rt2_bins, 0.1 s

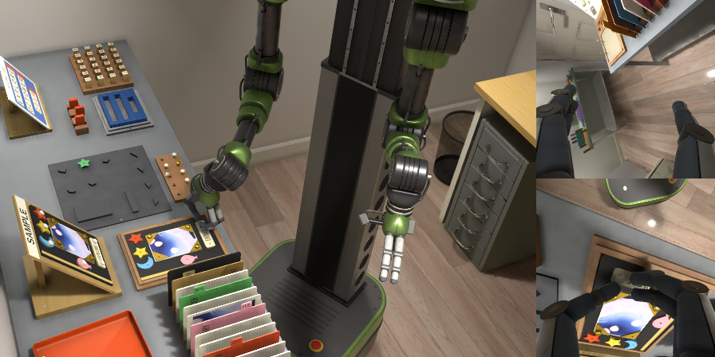R 389 -172 21, 10 -1 -100, 7 100 -1, 11, tips 0 -15 130, 12 14 130, -12 14 130. L 404 374 240, 69 32 -65, -59 -28 -76, 126, tips 0 75 145, 12 -74 147, -12 -74 147. Base. Camera 1414 688 1434, -62 -40 -68, -60 80 8

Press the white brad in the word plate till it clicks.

0 128 128 127 128 129 128 232 128 128 128 128 128 128 128 128 128 128 128 128 128 128 128 0 128 128 128 128 128 128 128 128 128 128 128 128
